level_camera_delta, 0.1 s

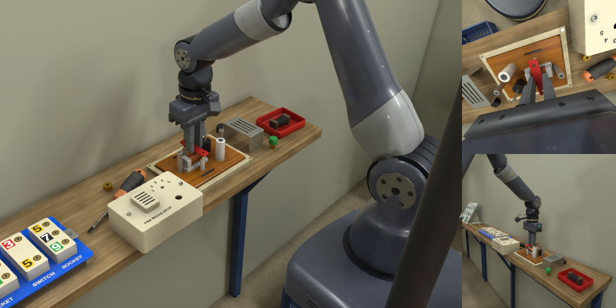R -58 645 960, -1 100 0, -68 -1 -74, 17. Base. Camera 720, 2 57 82, 100 -4 0

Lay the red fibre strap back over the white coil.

R499502502500500500483 B500500500
